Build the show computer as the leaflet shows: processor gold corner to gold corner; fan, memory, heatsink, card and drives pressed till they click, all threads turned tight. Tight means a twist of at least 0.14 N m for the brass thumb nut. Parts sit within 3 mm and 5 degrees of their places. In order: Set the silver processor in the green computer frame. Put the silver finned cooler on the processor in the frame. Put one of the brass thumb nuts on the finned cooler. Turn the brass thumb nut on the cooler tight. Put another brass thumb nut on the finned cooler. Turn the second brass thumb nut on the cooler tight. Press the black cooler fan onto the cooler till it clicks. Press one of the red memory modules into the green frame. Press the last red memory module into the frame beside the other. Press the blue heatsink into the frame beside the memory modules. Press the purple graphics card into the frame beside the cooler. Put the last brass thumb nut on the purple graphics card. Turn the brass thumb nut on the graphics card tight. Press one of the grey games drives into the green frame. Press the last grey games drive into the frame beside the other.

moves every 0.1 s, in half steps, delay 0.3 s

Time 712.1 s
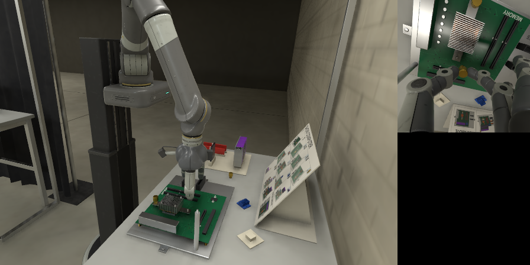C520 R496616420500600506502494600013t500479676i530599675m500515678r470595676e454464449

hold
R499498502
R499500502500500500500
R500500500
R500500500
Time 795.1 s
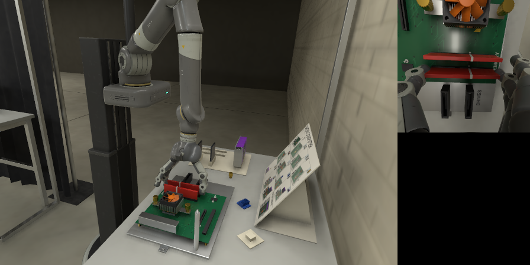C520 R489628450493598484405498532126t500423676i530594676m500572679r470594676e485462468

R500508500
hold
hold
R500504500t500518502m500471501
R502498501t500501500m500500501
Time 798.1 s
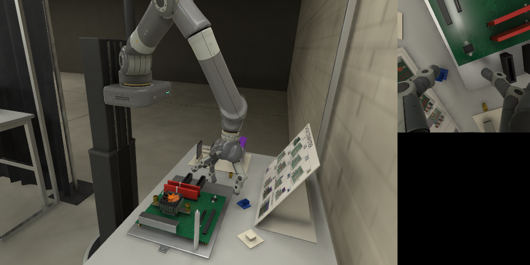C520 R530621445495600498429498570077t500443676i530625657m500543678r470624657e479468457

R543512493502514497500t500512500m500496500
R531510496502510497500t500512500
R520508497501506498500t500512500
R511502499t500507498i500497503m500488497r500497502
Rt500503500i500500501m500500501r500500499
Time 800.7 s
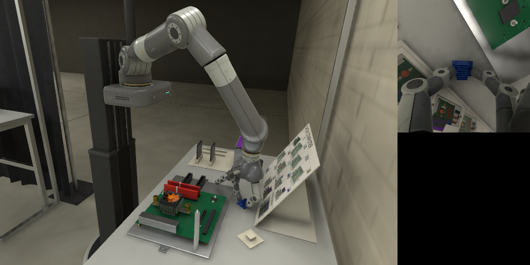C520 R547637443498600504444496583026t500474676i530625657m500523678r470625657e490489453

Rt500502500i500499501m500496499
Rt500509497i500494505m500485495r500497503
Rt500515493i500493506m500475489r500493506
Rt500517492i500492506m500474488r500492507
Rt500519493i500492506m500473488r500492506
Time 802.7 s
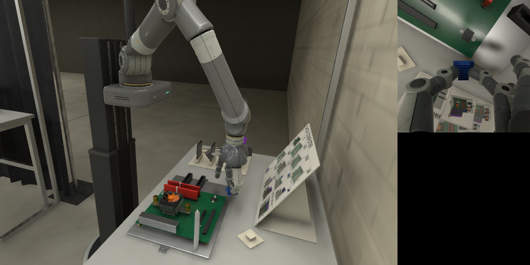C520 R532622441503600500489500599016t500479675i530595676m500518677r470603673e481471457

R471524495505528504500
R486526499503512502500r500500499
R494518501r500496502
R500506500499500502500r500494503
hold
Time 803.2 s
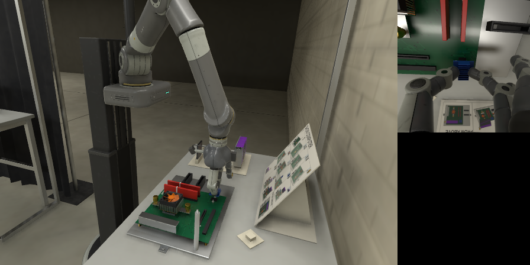C520 R519624440502600504531496595016t500479675i530595676m500518677r470601674e476467457

hold
hold
R498502499
R498506499
R500508497501500498500
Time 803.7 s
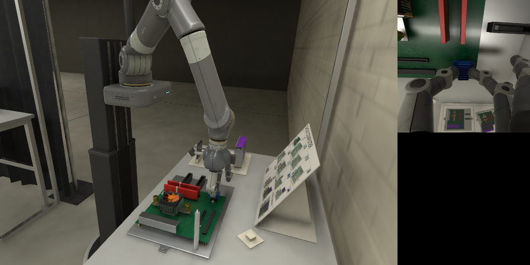C520 R519625440501600504532496595016t500479675i530595676m500518677r470595676e477468456

R501510498
R500510500
R500510503
R500508500
R500508500
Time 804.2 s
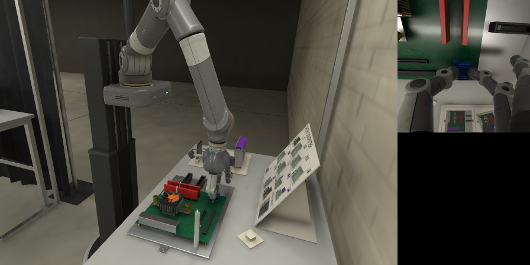C520 R519628440501600504532495595016t500479675i530595676m500518677r470595676e477470455

R500510500
R500510500
R498512499
R498516499
R498520499
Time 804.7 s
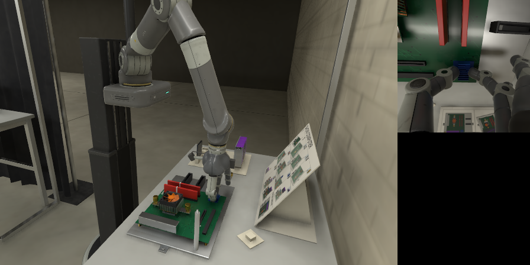C520 R519630440501600504532495595016t500479675i530595676m500518677r470595676e478472455

R500524500
R500500500
hold
hold
hold
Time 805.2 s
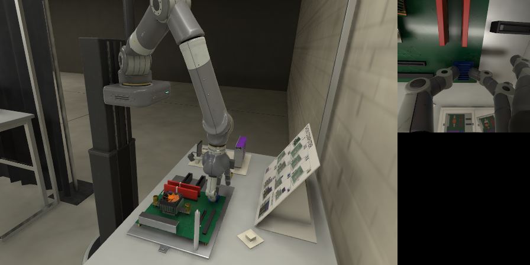C520 R519630440502600505532495595016t500480675i530595676m500519677r470595676e478472454

hold
hold
Rt500509497m500486495
Rt500499500m500499500
Rt500499500m500501500
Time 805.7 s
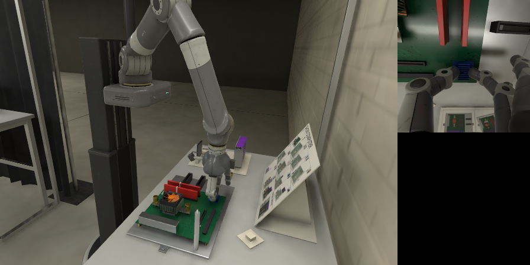C520 R519630440502600505532495595016t500480675i530595676m500519677r470595676e478472454

Rt500497500m500503500
Rt500497500m500504500
Rt500496500m500504500
Rm500504500
hold
hold
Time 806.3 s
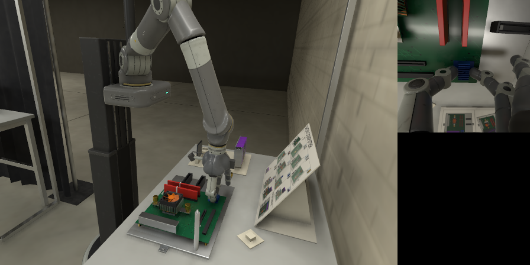C520 R519630440501600504532495595022t500476675i530595676m500521677r470595676e478472454

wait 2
Rm500499500
hold
Rt500499500i500512494m500500501r500512494
Ri500519490m500501501r500518490
R500494500t500498501i500518489m500502501r500522486
R500480500i500512491m500501500
R500474500i500506495r500511491
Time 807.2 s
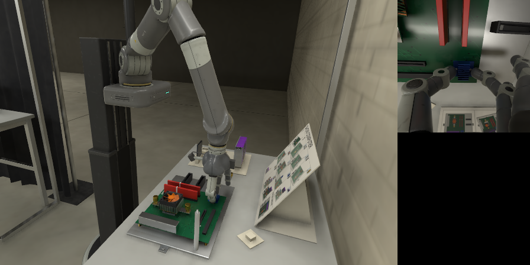C520 R519630440501600504532495595028t500473675i530597675m500525677r470598675e478472455

R500474500i500508494r500507494
R500484500r500505496
R500492500i500506495
Ri500505496r500501499
Ri500505496
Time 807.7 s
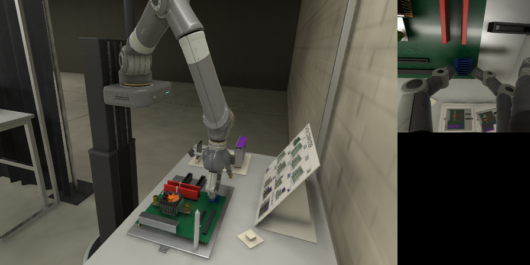C520 R519625440501600504532495595031t500471676i530614666m500526678r470622659e476468456

hold
Ri500504496r500503497
hold
Rt500497501i500500499m500504501r500503497
Rt500481505i500492506m500519504r500494504
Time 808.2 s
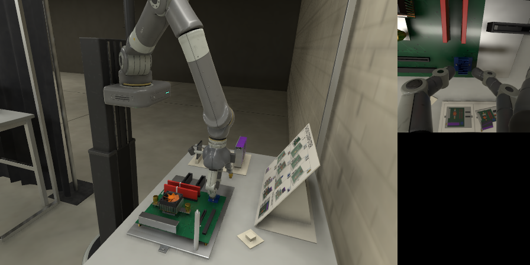C520 R519624440501600504532495595031t500471676i530622659m500526678r470622660e476468456

Rt500458506i500480515m500535505r500484512
Rt500444499i500473517m500552500r500476514
Rt500456496i500475514m500546496r500483510
hold
Rt500485495r500493502
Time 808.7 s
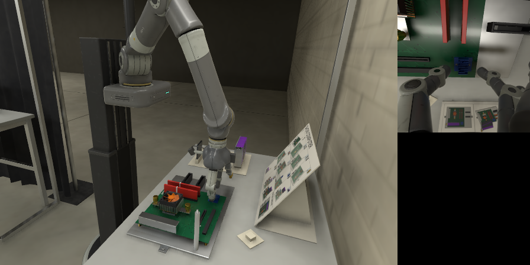C520 R519624440501600504532495595066t500455681i530616664m500544682r470612667e476468456

Rt500491497m500504499
Rt500495498r500496501
R501492506497504498500t500507499i500491500m500492499r500491500
R505476516494508495500t500512500i500487500m500488500r500488500
R513464533490514487500t500511500i500488500m500490500r500489500
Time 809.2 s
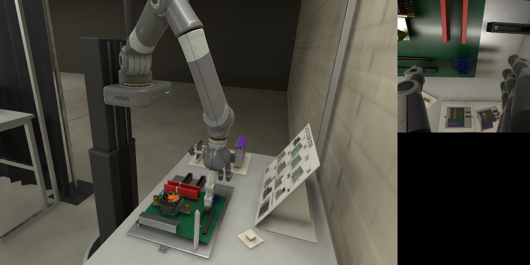C520 R519624440501600504532495595152t500409677i530591678m500590678r470591678e476468456

R518462549487524480500t500509499i500489499m500489499r500489499
R521464562484530478500t500507500i500488500m500489500r500489500
R525466570488532476500t500507500i500488500m500490500r500489500
R528468575494532475500t500506500i500487500m500489500r500488500
R527470576497534475500t500507499i500488500m500489500r500488500
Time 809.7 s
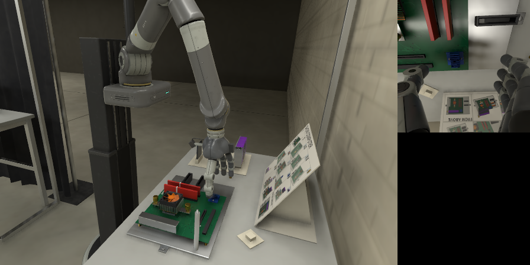C520 R522618446511599497543499590132t500421676i530575678m500576679r470576678e478458466

R533470588504542475500t500508499i500488500m500489500r500488500
R539470603513546477500t500509499i500488500m500489500r500488500
R542472609519546482500t500510500i500488500m500489500r500488500
R544474607524546486500t500510500i500490500m500488500r500489500
R544476607529546492500t500511500i500495500m500495500r500495500
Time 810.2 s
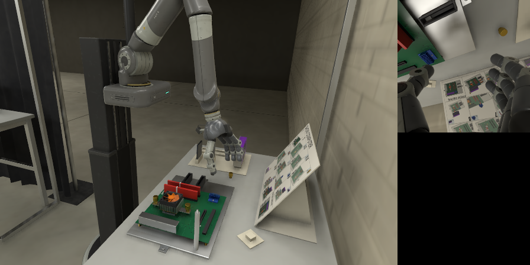C520 R530608467530594485570489570105t500431676i530556678m500559678r470558678e488448493

R544480610532546497500t500511500i500497500m500495500r500496500
R546482607535546504500t500511500m500496500
R546486604537546511500t500501500i500499500m500499500r500499500
R544490600535544520500t500508499i500494499m500494499r500494499
R542496593530542526500t500504500i500499500m500499500r500499500e528516562
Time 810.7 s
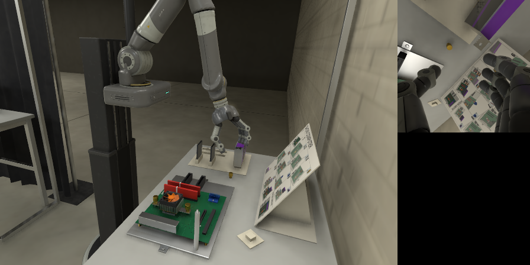C520 R542601498535593491591469527078t500445676i530544678m500546678r470545678e488443508

R538504582522536527500t500505500e535526560
R529512563516528525500t500506500i500499500m500498500r500498500e538532552
R519518540511518519500t500502500i500501500m500501500r500501500
R511522521506510512500
R504514508m500501500
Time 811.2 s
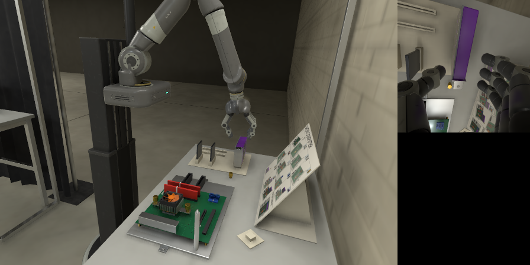C520 R554600524516598507597485479066t500453676i530541678m500542678r470542678e494446524

hold
R500498500501500498500
hold
hold
hold
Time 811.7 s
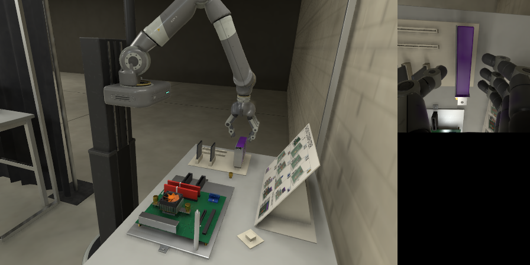C520 R557604531507599512595497469064t500455676i530542678m500542678r470542678e500451529

R500514500t500504500i500496500m500496500r500496500
R498528499t500505500m500495500r500495500
R500540500i500495500m500495500r500495500
R500548500i500499500m500498500r500499500
R500548500t500511498i500494499m500494499r500494499
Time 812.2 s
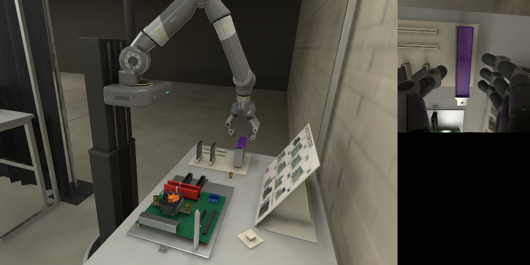C520 R557605531508599512595497469063t500456676i530541678m500542678r470542678e500452529

R500542500t500504500i500498500m500498500r500498500
R498532499t500510498i500495499m500494499r500494499
R500520500t500497501i500501501m500502501r500502501
R500510500t500496501i500502501
Rm500503500
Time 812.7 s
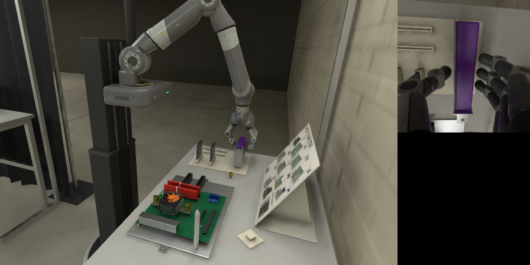C520 R557617531507599512595497469047t500465675i530535677m500535678r470535678e508460526

R500500500500498500500i500501500r500501500
hold
hold
Rt500504500i500496500m500496500r500495500
Rt500512500i500488500m500488500r500488500
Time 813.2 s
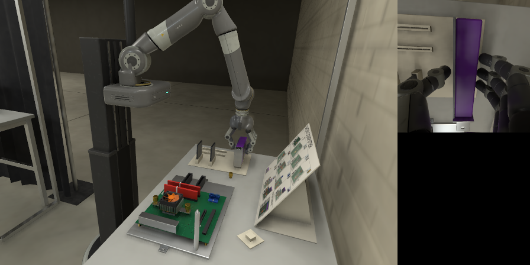C520 R557620531507599512595497470051t500462676i530536678m500536678r470537678e509462526

Rt500512500i500488500r500488500
Rt500501500i500499500m500500501r500499500
Rt500508497i500497498m500498499r500496498
R498500499t500520493i500490497m500491497r500490497
Rt500530488i500484495m500484495r500483495
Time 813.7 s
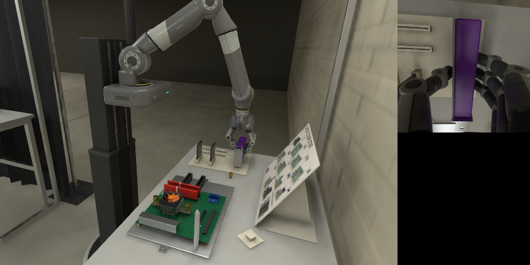C520 R557620531507599512595497470035t500470676i530528679m500528678r470528679e509462526

Rt500528488i500484495r500484495
Rt500529488i500482495m500484495r500482495
hold
hold
R500498500m500484495
hold
R500496500
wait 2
R500478500
R498458499
R496452492498500496500
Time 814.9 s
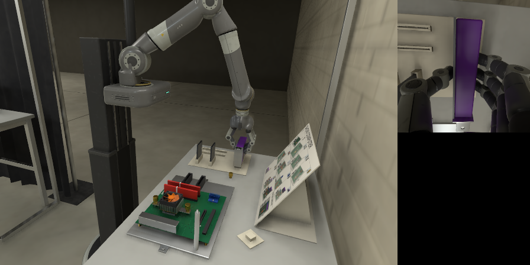C520 R557620531507599512595497470032t500472675i530527678m500527678r470527678e509462526

R490458480497502490500
R483466459495502484500
R472474441493502477500
R466476426490502474500
R463478413484502475500
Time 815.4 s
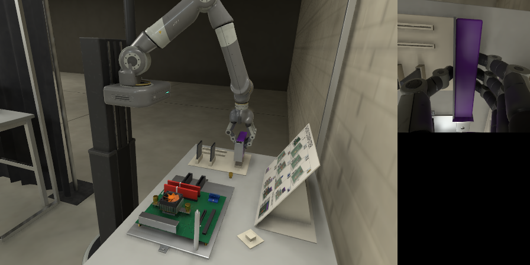C520 R556611529511599511595493469032t500472675i530527678m500527678r470527678e503455525

R459478405483504477500
R455480397482504484500
R456480387480504490500
R455482385482504497500
R455482382486504502500
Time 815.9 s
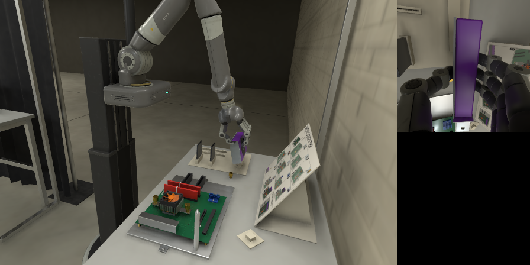C520 R547605507533594498590468470032t500472675i530527678m500527678r470527678e491447504

R455484382488504503500
R453486381486504502500
R453490381483504499500
R454492383483504499500
R455494382488502503500
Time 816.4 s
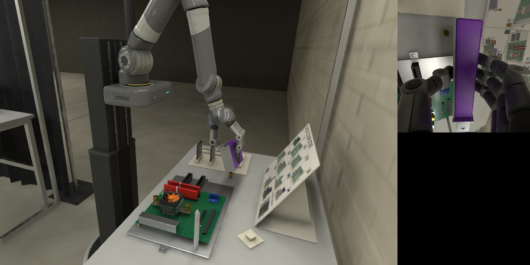C520 R535600475536592483587460472032t500472675i530527678m500527678r470527678e481443493

R458496381495502506500
R458500381509502515500
R458502387521500522500
R466506400529500525500
R470510414533500523500
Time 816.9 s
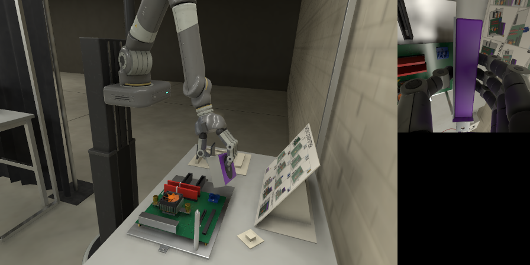C520 R522599442534590472588459475032t500472675i530527678m500527678r470527678e472444481

R478516427533498520500
R481526437532498517500
R487532455524500511500
R492532474514500505500
R496520492506500502500
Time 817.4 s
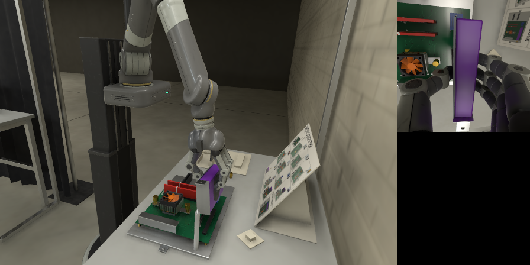C520 R512602416514599498594487469032t500472675i530527678m500527678r470527678e462454460

hold
hold
R500496500
hold
hold
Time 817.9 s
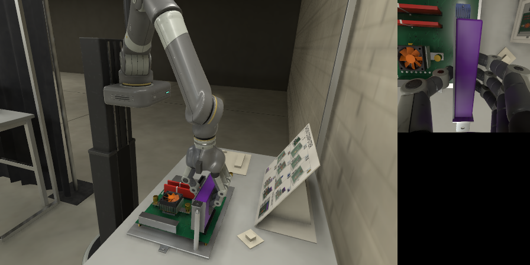C520 R510609410508599512595497468032t500472675i530527678m500527678r470527678e463466450

R500498500
R501502498
R504506498501498498500
R503508500
R500508500
R499508502
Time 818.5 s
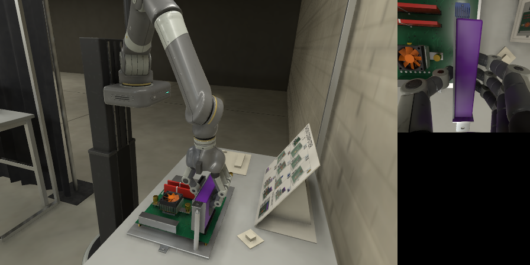C520 R510610409508599512595496468032t500472675i530527678m500527678r470527678e463466450

R499508502
R500508500
R500508500r500482493
R500508500
R500508500
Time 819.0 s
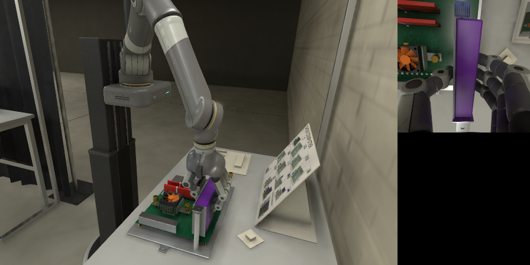C520 R510613409508599512595496469032t500472675i530527678m500527678r470527678e463468449

R500508500
R500508500
R500510500
R500514500
R500518500
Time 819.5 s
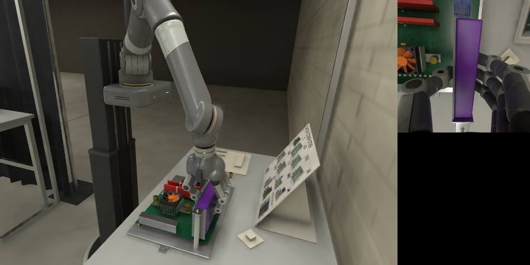C520 R510615409508599512595496469032t500472675i530527678m500527678r470527678e464470448

R501522498
R501524498t500529487i500483495r500483495
R501498498
hold
hold
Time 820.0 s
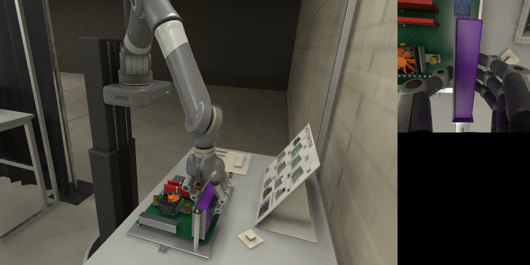C520 R510616410508599512595496469031t500472675i530527678m500527677r470527677e464471447

hold
hold
hold
R500498500
hold
hold
